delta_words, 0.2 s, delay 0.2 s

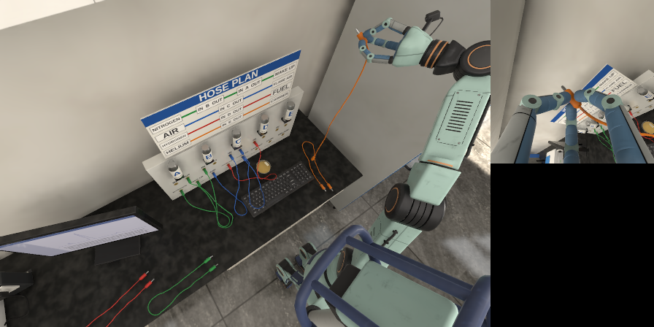R 338 379 588, -71 22 67, 16 98 -14, 10, tips 0 -11 143, 12 5 144, -13 6 144. Base. Camera 1216, 1 89 46, 100 -1 0

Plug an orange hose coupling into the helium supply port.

R right 71 down 22 away 48 tipaway 1 cw 7 close 9t500500500i485498492m516498492 B500500500
